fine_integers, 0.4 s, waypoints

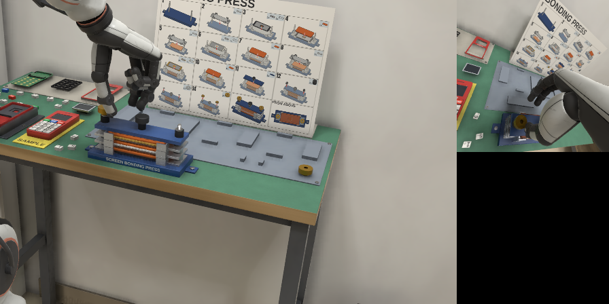R 572 47 103, 0 -1 -100, 93 -37 0, 51, tips 13 34 175, 34 106 178, 9 106 178, -14 57 94, -31 55 85. Base. Camera -388 -464 523, 87 25 -43, 32 -94 9
57175,4694,10334,25956,17637,-63,5110,1322,3374,17469,3380,10602,17803,897,10626,17825,-1437,5726,9379,-3061,5531,8478,0,0,0

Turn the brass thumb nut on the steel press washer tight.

56767,6332,10298,25990,17644,-134,6174,2302,2291,17741,3377,10558,17800,894,10629,17821,-1450,5732,9318,-2948,5535,8446,-19,8,4
